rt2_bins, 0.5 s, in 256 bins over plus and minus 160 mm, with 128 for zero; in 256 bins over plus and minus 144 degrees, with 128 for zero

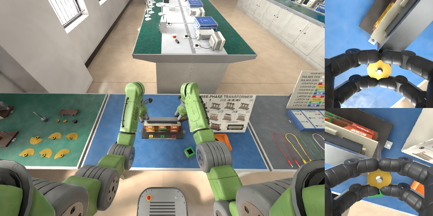R 544 -136 1009, 0 0 -100, 39 -92 0, 0, tips 18 -7 130, 18 7 129, -18 9 130, -18 -8 131. L 548 134 1010, 0 0 -100, -81 -58 0, 0, tips 18 9 130, 18 -7 130, -18 -7 131, -18 6 131. Base. Head 0 52. Camera 111 -1 1683, 61 0 -79, 0 -100 0

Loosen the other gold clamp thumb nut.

0 128 128 128 128 128 120 215 128 117 128 128 139 129 128 138 128 128 118 128 128 128 129 128 128 120 209 128 139 128 128 117 128 128 117 128 128 140 127 128 128 128 128 128
